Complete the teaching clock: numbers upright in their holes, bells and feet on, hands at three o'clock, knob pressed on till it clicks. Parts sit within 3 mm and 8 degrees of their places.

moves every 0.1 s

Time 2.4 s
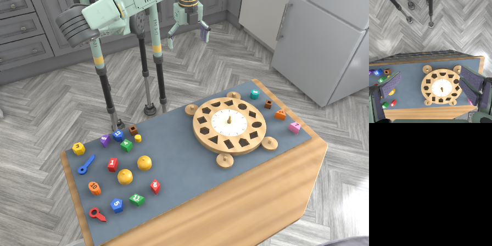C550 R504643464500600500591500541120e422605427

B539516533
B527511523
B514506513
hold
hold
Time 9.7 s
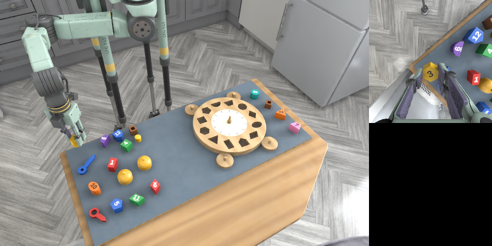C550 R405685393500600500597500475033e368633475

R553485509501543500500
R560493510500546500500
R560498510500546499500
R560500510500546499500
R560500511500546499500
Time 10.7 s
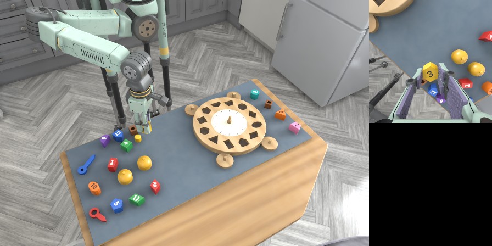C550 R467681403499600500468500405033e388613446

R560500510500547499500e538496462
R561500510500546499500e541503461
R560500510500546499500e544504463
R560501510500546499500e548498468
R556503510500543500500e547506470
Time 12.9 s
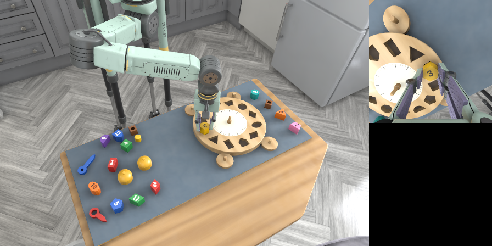C550 R516692411500600500401500512033e427616418

R500506500
R500506500
R500505500
R500504501
R500503501
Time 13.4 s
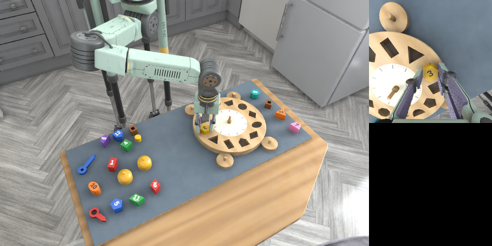C550 R516695411500600500401500512033e427617417

hold
hold
R500501500500500500519
hold
hold
hold
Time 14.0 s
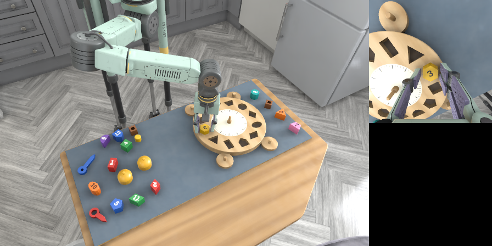C550 R516695411500600500401500512047e427618417

hold
hold
R500498500
R500491500
R496483498500497500500
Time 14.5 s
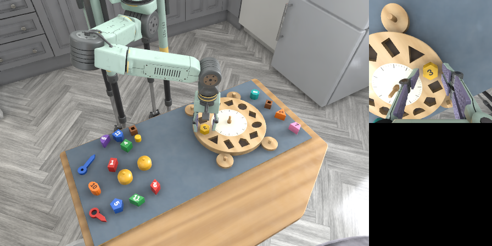C550 R516693411500600500401500511052e427617417

R482478492500488500500
R466479484500478500500
R450486477500471500500
R441493474500467500500
R436498472500465500500
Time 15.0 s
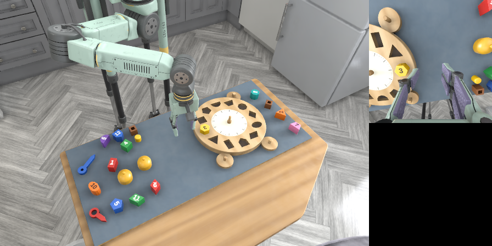C550 R494685401500600500406500466052e409617426

R436500472500465500500
R435501471500465501500e460518527
R436501470500465501500
R437501471500465501500
R438501472500466500500
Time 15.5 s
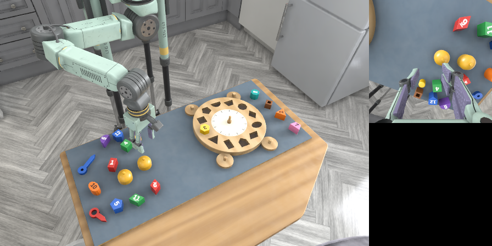C550 R460685386500600500444500417052e389625440

R440501474500467500500
R448502477499471501500
R457505480499476501500
R467508485499481501500
R480510491500488501500
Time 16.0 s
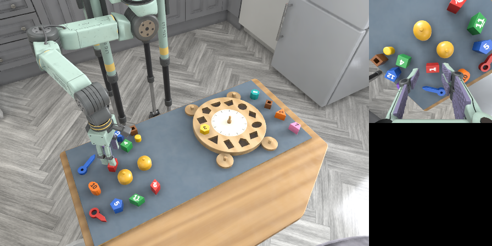C550 R437688376501600500485500401052e382630448

R492510496500494501500
R498507499
hold
hold
hold
R500506499
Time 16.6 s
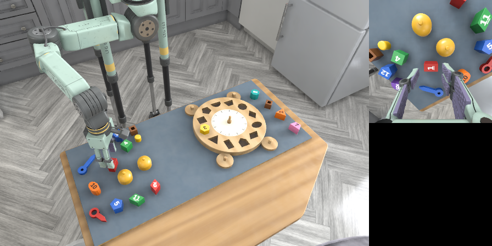C550 R435690375500600500488500401052e381631448

R500512499
R500517500
R500517500
R500514500
R500509500
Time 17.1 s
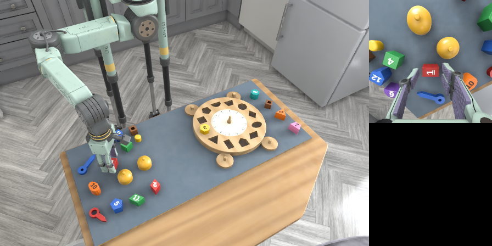C550 R435697375500600500488500401052e381635448

hold
hold
R500500500
hold
R500501500500499500476
hold
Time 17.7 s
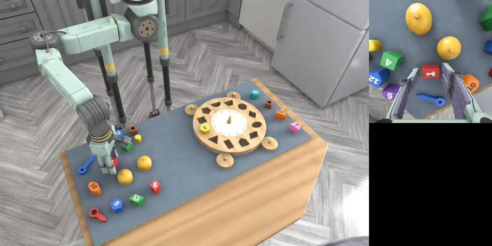C550 R435699375500600500488500401049e381635448

R500500500
hold
hold
hold
hold
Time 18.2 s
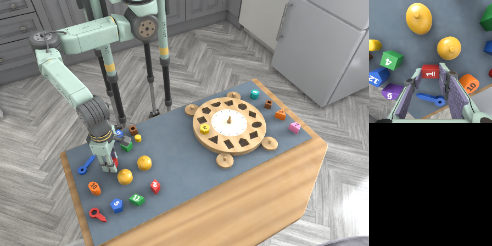C550 R435698375500600500489500401037e381635448

hold
R500499500
R500491500
R501481500500502500500
R505467501500507500500
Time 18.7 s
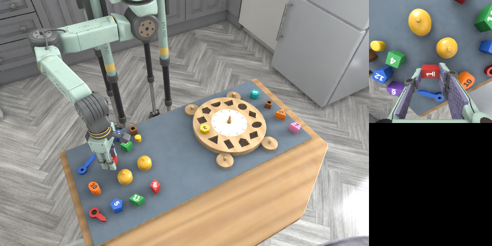C550 R436693375500600500486500401037e381633448

R513460503500515500500
R534466507500529500500
R555480511500541500500
R566492513501547500500
R566497513501548499500
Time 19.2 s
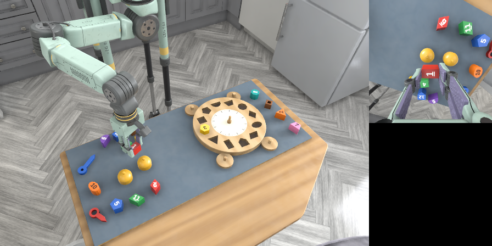C550 R459681380499600500430500428037e389623440

R567499513500548499500
R569500514500548500500e537489471
R567501513500547500500
R567500514500548499500
R568500514500549499500
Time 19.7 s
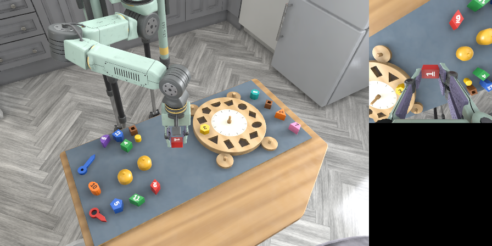C550 R495681387500600500400500507037e410616426

R568500514500550499500
R567500513500548500500
R567500513500548500500e555503481
R562503512499544500500e551509484
R552508510499539499500e545507489
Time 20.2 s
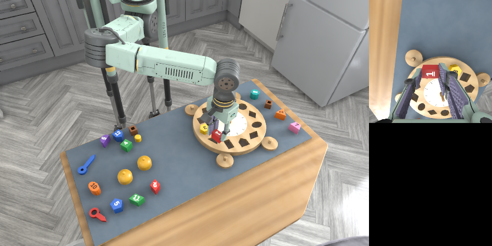C550 R526682393499600500432499574037e439614415

R537514507500530499500
R523520505500522499500
R510520502500511499500
R503515500
R499508500
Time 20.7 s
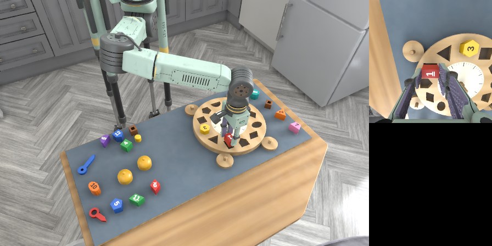C550 R537690395500600500460500592037e449617413

R499503500
hold
hold
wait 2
R501501500499501501500
hold
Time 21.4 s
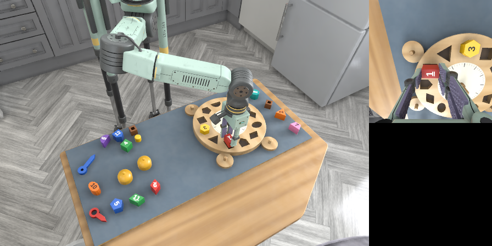C550 R537691395500600500461500592037e449617413

R501502500
R500502499
R500503499
R500504500
R500505500
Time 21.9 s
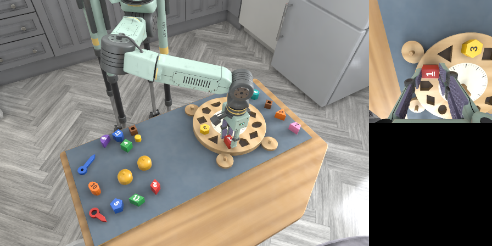C550 R537693395500600499461500592037e450617413

R500506500
R500506500
R500506500
R500504500
R500502500
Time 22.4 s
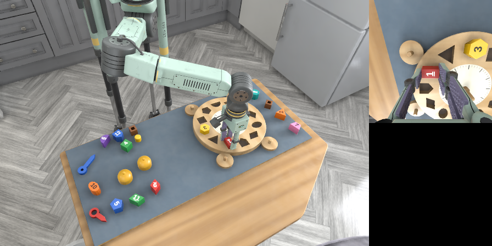C550 R537695395500600499461500592037e450619412

hold
hold
R500500500500500500510
R500500500500500500508
hold
hold
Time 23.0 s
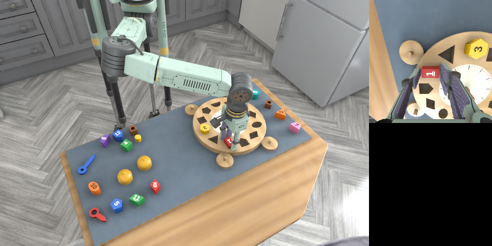C550 R537695395500600499461500592045e450619412

R500498500
R500491500
R496482499500501500500
R481477493500506500500
R464479486500512500500
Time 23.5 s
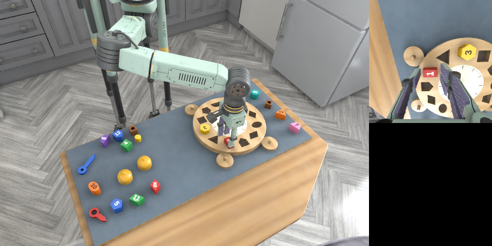C550 R532688393500600499466501594045e447615414

R448486480500516499500
R439494477500518500500
R434498475501519500500
R433500475501519500500e452500517
R434500475500518500500
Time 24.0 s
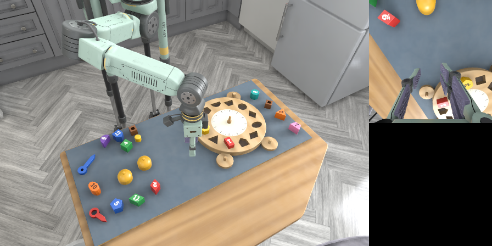C550 R499685381501600499499501600045e422611421

R434500474500518501500
R434500475500519501500
R433500475500519500500
R432500474500519500500
R433500474501519501500
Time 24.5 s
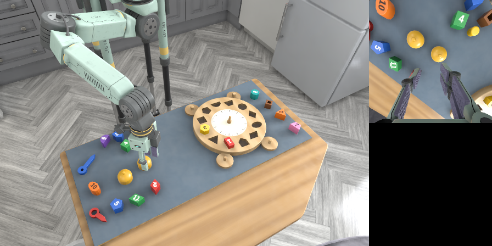C550 R465685368501600500532500595045e403611432

R434501475501519501500e480506514
R434501475500519500500
R437501476500517500500
R442502478500516501500
R454504482499513501500
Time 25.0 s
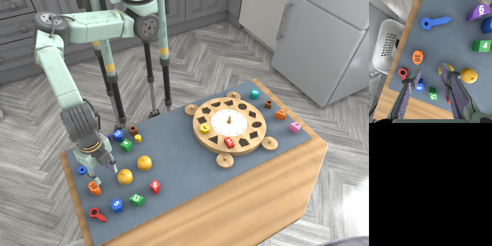C550 R432686356501600501560499580045e395614437

R464507486499510501500
R479510491499507501500
R492511496
R499506499500501500500
R500502500
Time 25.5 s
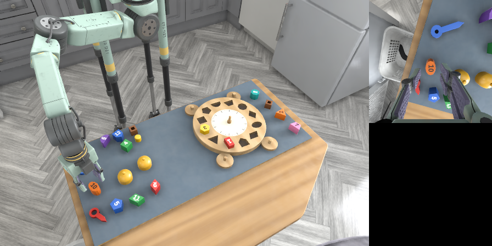C550 R425690353500600500566500575045e394617437

R500500500
hold
hold
R500506500
R500512500
R500517501
